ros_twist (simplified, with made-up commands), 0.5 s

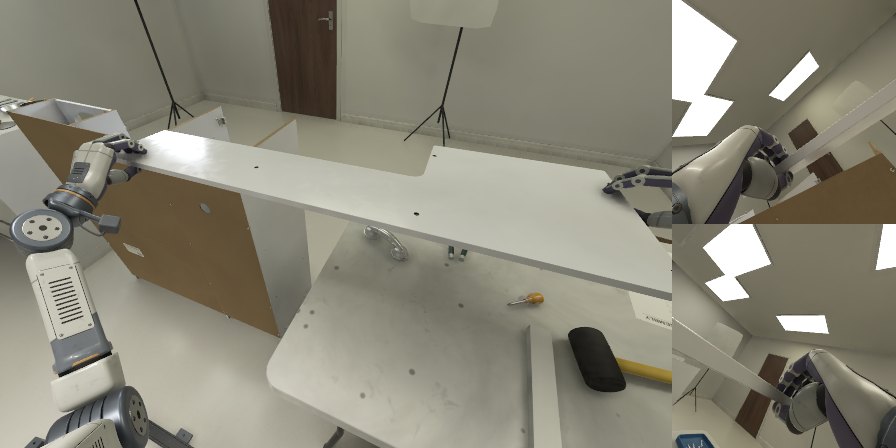R 535 -473 290, 77 51 -39, 39 10 91, 9, tips 13 31 123, 21 54 123, 3 57 124, -12 58 121, -28 58 109. L 671 430 276, 91 -16 -39, -39 3 -92, 9, tips 13 -41 123, 21 -64 124, 5 -65 124, -12 -64 120, -27 -66 109. Base. Head 1 41. Camera 137 3 566, 75 1 -66, 1 -100 0

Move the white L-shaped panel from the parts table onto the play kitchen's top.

right_twist: {linear: {x: 0.000, y: 0.000, z: 0.000}, angular: {x: 0.00, y: 0.00, z: 0.00}}
right_gripper: {position: 0.000}
right_thumb: {thumb_x: 0.000, thumb_y: 0.000, thumb_z: 0.000}
right_index: {index_x: 0.000, index_y: 0.000, index_z: 0.000}
right_middle: {middle_x: 0.000, middle_y: 0.000, middle_z: 0.000}
right_ring: {ring_x: 0.000, ring_y: 0.000, ring_z: 0.000}
right_little: {little_x: 0.000, little_y: 0.000, little_z: 0.000}
left_twist: {linear: {x: 0.000, y: 0.000, z: 0.000}, angular: {x: 0.00, y: 0.00, z: 0.00}}
left_gripper: {position: 0.000}
left_thumb: {thumb_x: 0.000, thumb_y: 0.000, thumb_z: 0.000}
left_index: {index_x: 0.000, index_y: 0.000, index_z: 0.000}
left_middle: {middle_x: 0.000, middle_y: 0.000, middle_z: 0.000}
left_ring: {ring_x: 0.000, ring_y: 0.000, ring_z: 0.000}
left_little: {little_x: 0.000, little_y: 0.000, little_z: 0.000}
cmd_vel: {linear: {x: 0.012, y: 0.028}, angular: {z: -0.001}}
head: {pan: 0.00, tilt: 0.00}
